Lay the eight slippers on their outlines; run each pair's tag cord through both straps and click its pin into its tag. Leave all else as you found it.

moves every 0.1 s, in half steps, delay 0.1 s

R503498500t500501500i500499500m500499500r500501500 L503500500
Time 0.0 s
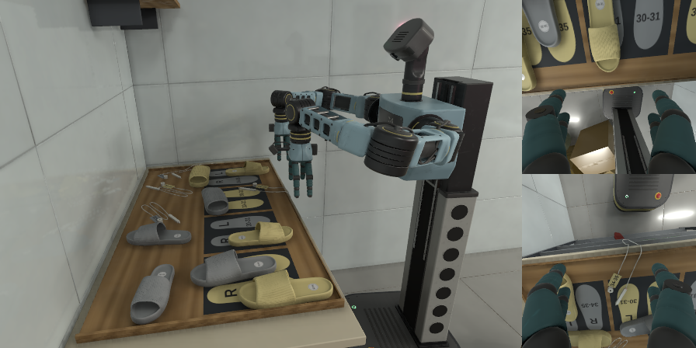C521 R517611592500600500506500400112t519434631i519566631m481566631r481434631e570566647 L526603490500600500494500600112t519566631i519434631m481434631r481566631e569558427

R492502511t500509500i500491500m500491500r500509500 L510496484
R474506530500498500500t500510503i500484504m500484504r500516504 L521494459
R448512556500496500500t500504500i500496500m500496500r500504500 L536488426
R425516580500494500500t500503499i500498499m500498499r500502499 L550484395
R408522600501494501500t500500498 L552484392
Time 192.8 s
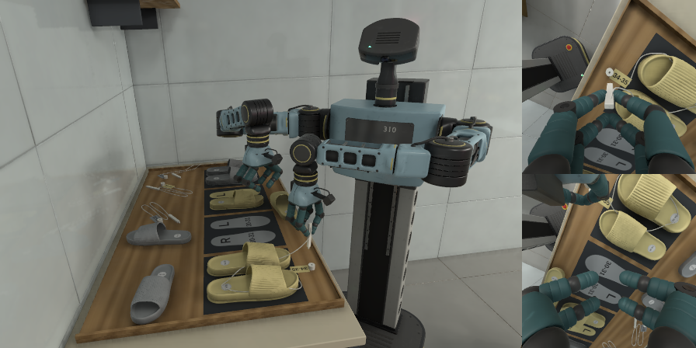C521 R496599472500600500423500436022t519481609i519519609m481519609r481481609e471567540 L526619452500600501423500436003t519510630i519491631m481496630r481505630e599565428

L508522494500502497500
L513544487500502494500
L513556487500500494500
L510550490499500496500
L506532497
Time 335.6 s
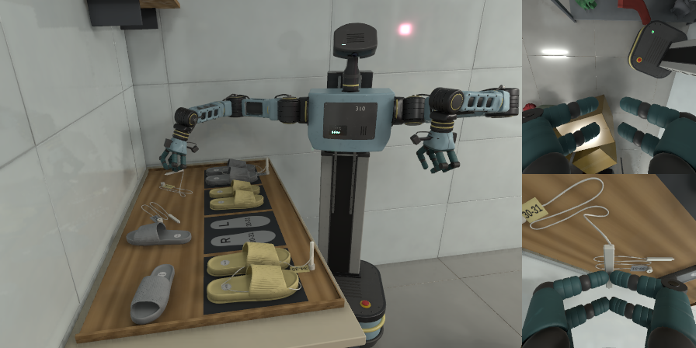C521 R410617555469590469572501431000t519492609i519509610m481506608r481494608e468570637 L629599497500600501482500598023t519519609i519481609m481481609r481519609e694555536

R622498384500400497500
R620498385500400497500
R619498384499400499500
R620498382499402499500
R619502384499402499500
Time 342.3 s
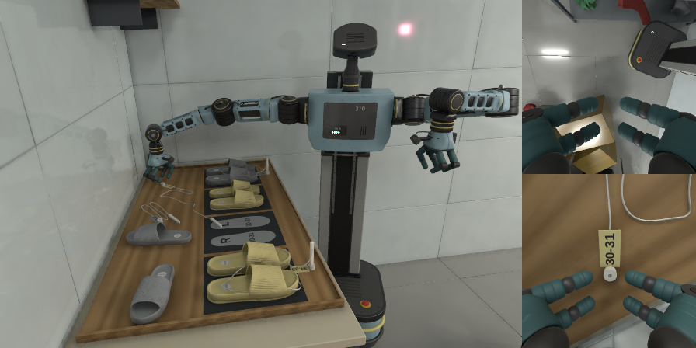C521 R384644599500600501453501412034t519475610i519525610m481525610r481475610e457571611 L629599497500600500482500598023t519519609i519481609m481481609r481519609e694555536

R501528504
R501516501
hold
hold
hold
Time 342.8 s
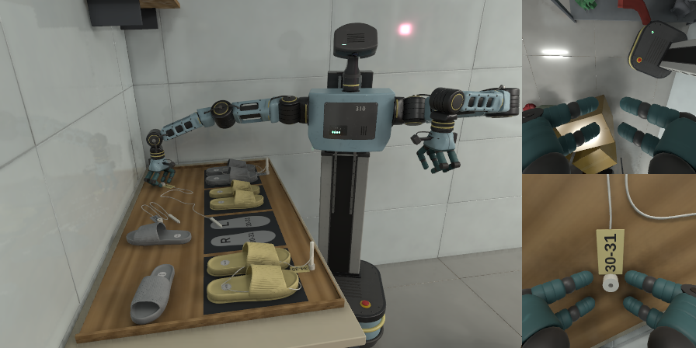C521 R384649599499600500453500412034t519475609i519525610m481525610r481475610e457573607 L629599497500600500482500598023t519519609i519481609m481481609r481519609e694555536

hold
Rt500505500i500496500m500496500r500505500
hold
R501502501
Rt500505500i500495500m500494500r500505500
Rt500505500i500495500r500505500
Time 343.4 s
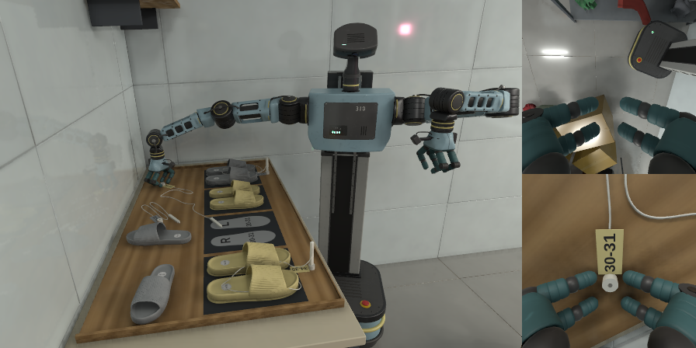C521 R383649599499600500453500412027t519479609i519523609m481522610r481479609e457573607 L629599497500600501482500598023t519519609i519481609m481481609r481519609e694555536

Rt500505500i500495500m500495500r500505500
Rt500505500i500495500m500495500r500505500
Rt500505500i500495500m500495500r500505500
Rt500505500i500495500m500495500r500505500
Rt500500499i500499500m500495500r500505500
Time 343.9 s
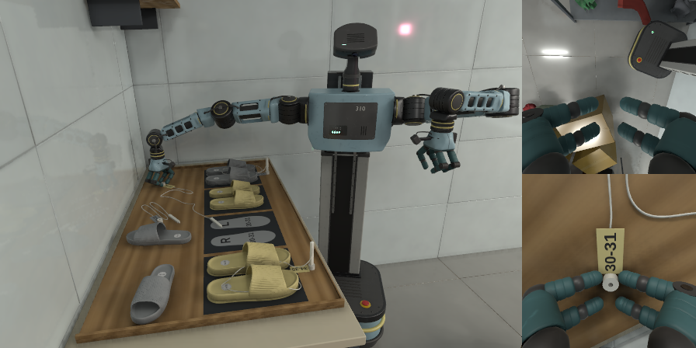C521 R383649599500600500453500412016t519485610i519518610m481515609r481486609e457573607 L629599497500600500482500598023t519519609i519481609m481481609r481519609e694555536

Rt500500499m500495500r500505500
Ri500499499m500495500r500505500
Rm500495500r500505500
Rm500495500r500505500
Ri500498499m500499499r500501499
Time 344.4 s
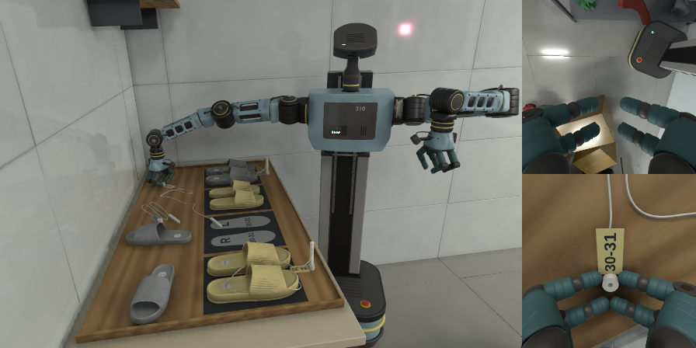C521 R383649599500600500453500412017t519485609i519518609m481508609r481492609e457573607 L629599497500600501482500598023t519519609i519481609m481481609r481519609e694555536

Rt500503499i500496498m500498497r500502497
Rt500504497i500493496m500496495r500504495
hold
Rm500496497r500504497
Ri500493497
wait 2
R503480500 L518504498500486500500t500499499i500502499m500502499r500498499
R506460497 L538510495500470500500t500495497i500507496m500507496r500493496
R517432488500494500500 L568518491500446500500t500498499i500503499m500503499r500497499
R534414474500486500500 L590526488500430500500t500495497i500507496m500507496r500493496
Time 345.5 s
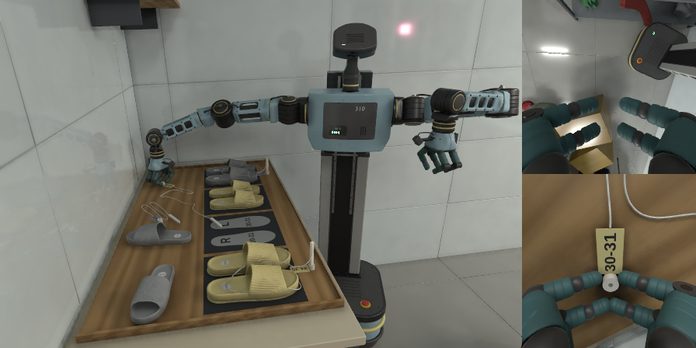C521 R383648599500600500453500412017t519485608i519518609m481506607r481494607e457571610 L630600497500600501479500598021t519519609i519481608m481482609r481518609e695556537

R560406447500472500500e525476586 L607530482500416500500t500501502i500498502m500498502r500502502
R584408423500460503500e526482582 L613532479499410499500
R601414405500450503500 L610530479499410499500m500496503
R609420400500448500500 L602530482499416499500i500498502
R612422397499446499500 L583524486499432499500
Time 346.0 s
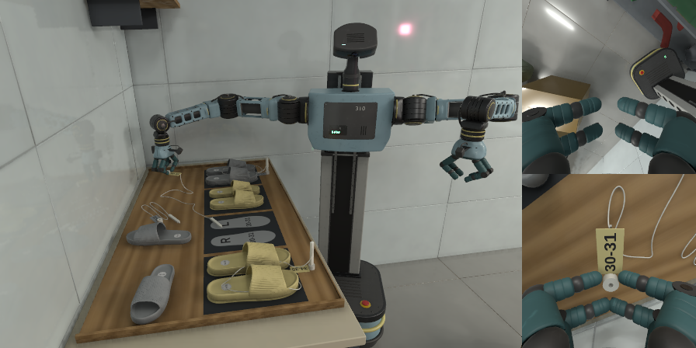C521 R396630587499600500472500404017t519485608i519518609m481506607r481494607e462567626 L651606493500600501427499568017t519517609i519484608m481484608r481516609e702562548

R615424397500446497500 L562518491499450499500
R616426395500446497500 L535508495499472499500
R619428398500446497500e490502479
R622430401500446497500e487506470
R625434404500446497500e483510461 L501500501
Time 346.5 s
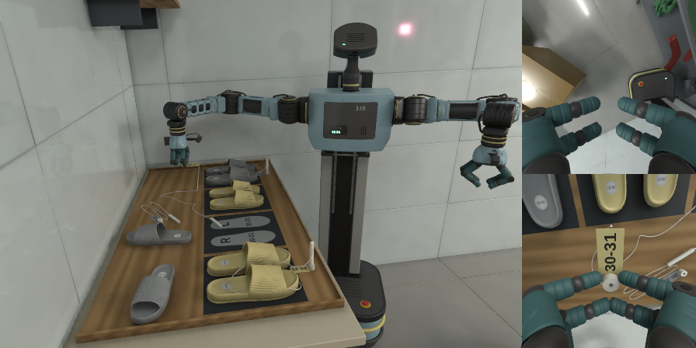C521 R419614565498600500510500400016t519485608i519518609m481506607r481494607e463564628 L663609490500600500408500539018t519517609i519483609m481483609r481516609e705565554

R629438405500446497500
R633442406500446497500
R636446409500448497500
R639450412500448497500t500504499i500493495
R643454416500448497500
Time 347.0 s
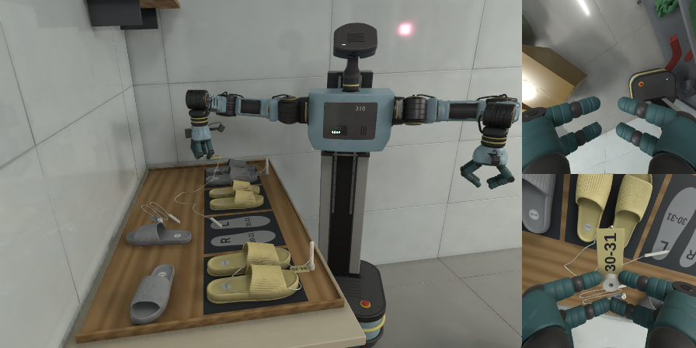C521 R445601545498600500546501411016t519485608i519518609m481506607r481494607e459565618 L663609490500600500408500539018t519517609i519483609m481483609r481516609e705565554

R646456419500448497500
R649460422500448497500
R652464425500450497500
R655468427500450497500
R655470430500452497500e525484365
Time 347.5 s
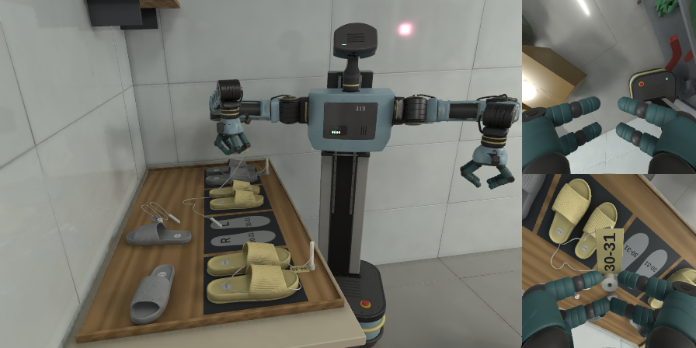C521 R475592527498600499575501434016t519485610i519517609m481506607r481494607e456565596 L663609490500600500408500539018t519517609i519483609m481483609r481516609e705565554

R656472432500452497500e537462371
R658472433500452497500e548440379
R658472433500452497500e561418389
R656472434501452499500e575412394
R652474436500452500500e586414403
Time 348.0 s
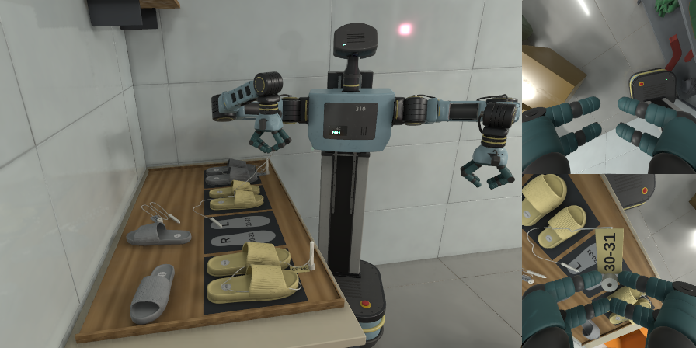C521 R507586512499600499593500463016t519485610i519517609m481506607r481494607e463557569 L663609490500600500408500539018t519517609i519483609m481483609r481516609e705565554

R643476439499456499500e594432410
R620480449499464499500
R590486462499472499500
R553492480
hold
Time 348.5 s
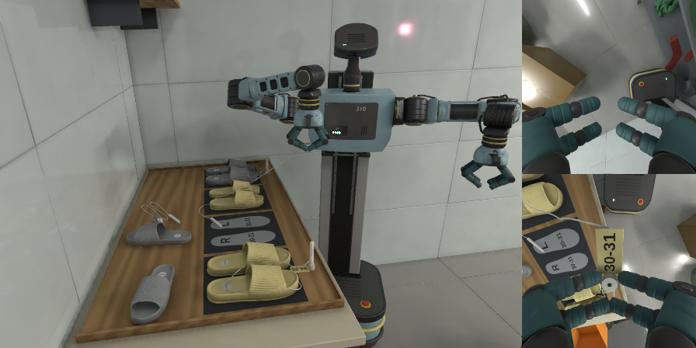C521 R532581500499600500599501489016t519485610i519517609m481506607r481494607e481544552 L664610490500600500408500539018t519517609i519483609m481483609r481516609e705565554

hold
R500498503500498497500t500505497i500494497
hold
hold
R500500503
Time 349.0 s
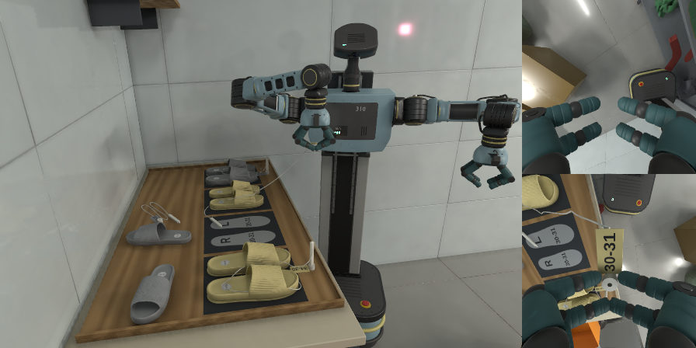C521 R537581498500600500600500495016t519485610i519518609m481506607r481494607e483544550 L664609490500600500408500539018t519517609i519483609m481483609r481516609e705565554

hold
hold
R496502504
hold
hold
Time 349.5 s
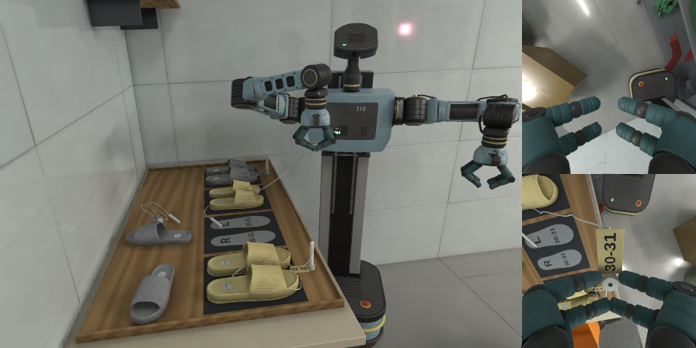C521 R537581498500600500600500495016t519485610i519518609m481506607r481494607e483544550 L664610490500600500408500539018t519517609i519483609m481483609r481516609e705565554

hold
hold
hold
hold
hold
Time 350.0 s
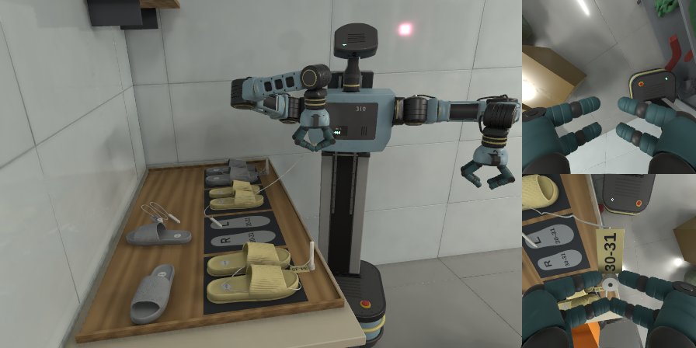C521 R537581499500600500600500495016t519485610i519518609m481506607r481494607e483544550 L664610490500600500408500539018t519517609i519483609m481483609r481516609e705565554

B500500498
B502502492
B504504483
B506507474
B508509465
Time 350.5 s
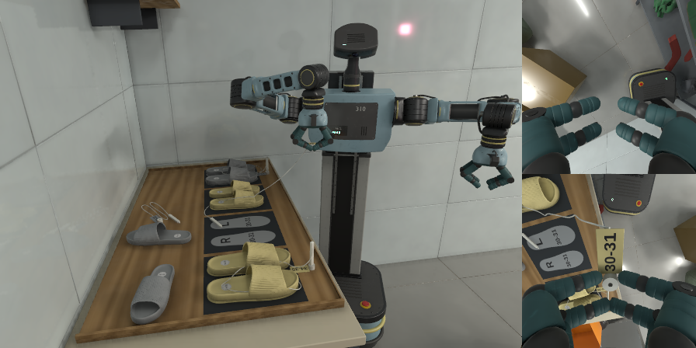C521 R536581499500600500600500493016t519485610i519518609m481506607r481494607e482544552 L662609489500600500409500541018t519517609i519483609m481483609r481516609e704565550

B510511456
B511513447
B513514440
B515516434
B517517429
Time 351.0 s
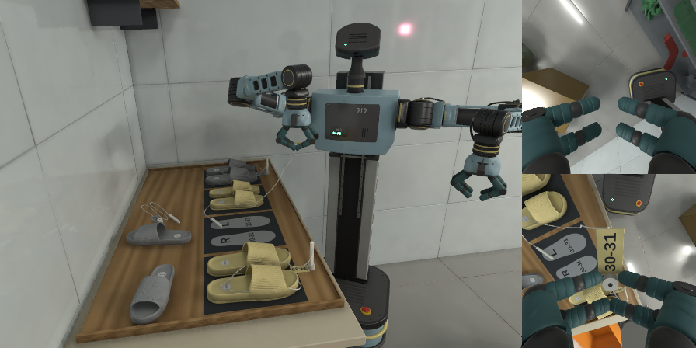C521 R522581503500600500597500476016t519485610i519518609m481506607r481494607e479544564 L645610470500600500418500557018t519517609i519483609m481483609r481516609e698565524

B517518425
B518518421
B519519419
B519520417
B519520418
